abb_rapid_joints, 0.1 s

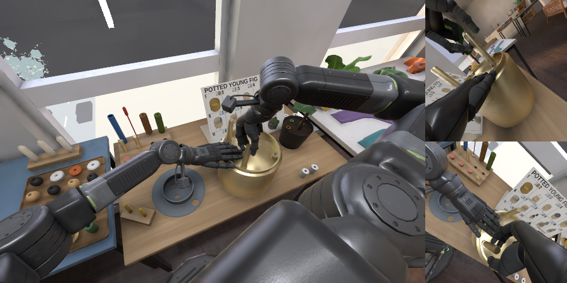R joints 98 94 -91 140 84 -89 61, 251 -340 276, -41 11 -91, 87 -25 -42, 25, tips 15 28 124, 24 69 126, 5 68 125, -10 42 58, -22 41 52. L joints 66 -9 -93 67 105 -38 -51, 325 -283 126, -7 -28 -96, 28 91 -29, 30, tips 55 -104 74, 27 -144 97, 4 -154 101, -18 -145 97, -41 -126 81. Torso joints 315. Base. Head -38 48. Camera 64 -51 683, 51 -41 -76, -62 -79 1
T_ROB_R: MoveAbsJ [98.2,94.5,-90.8,140.3,83.5,-88.7,61.5], vmax, fine, tool0;
T_ROB_R: g_MoveTo 24.7;
T_ROB_R: Set_thumb [14.5,28.5,124.0];
T_ROB_R: Set_index [24.1,68.7,125.9];
T_ROB_R: Set_middle [5.0,67.7,124.9];
T_ROB_R: Set_ring [-10.0,42.5,57.6];
T_ROB_R: Set_little [-21.7,41.2,52.5];
T_ROB_L: MoveAbsJ [66.0,-8.8,-93.1,67.0,105.2,-37.5,-51.1], vmax, fine, tool0;
T_ROB_L: g_MoveTo 30.1;
T_ROB_L: Set_thumb [55.3,-103.8,74.3];
T_ROB_L: Set_index [26.8,-144.1,96.6];
T_ROB_L: Set_middle [4.2,-153.8,101.2];
T_ROB_L: Set_ring [-17.8,-144.7,97.3];
T_ROB_L: Set_little [-41.0,-125.9,81.3];
Set_torso [315.0];
Set_base [0.0,0.0,0.0];
Set_head [-38.0,48.0];

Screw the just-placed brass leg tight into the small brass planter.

T_ROB_R: MoveAbsJ [96.6,94.6,-89.5,138.3,87.4,-83.9,31.7], vmax, fine, tool0;
T_ROB_R: g_MoveTo 28.0;
T_ROB_R: Set_thumb [15.0,26.8,124.4];
T_ROB_R: Set_index [24.0,69.3,125.0];
T_ROB_R: Set_middle [6.1,70.4,125.4];
T_ROB_R: Set_ring [-10.0,40.9,63.1];
T_ROB_R: Set_little [-21.2,39.2,57.3];
T_ROB_L: MoveAbsJ [66.8,-10.1,-94.7,65.4,104.4,-38.7,-49.1], vmax, fine, tool0;
T_ROB_L: g_MoveTo 14.9;
T_ROB_L: Set_thumb [53.8,-104.5,74.5];
T_ROB_L: Set_index [26.8,-143.9,96.5];
T_ROB_L: Set_middle [5.2,-140.0,114.2];
T_ROB_L: Set_ring [-17.8,-144.3,96.8];
T_ROB_L: Set_little [-41.5,-127.9,76.3];
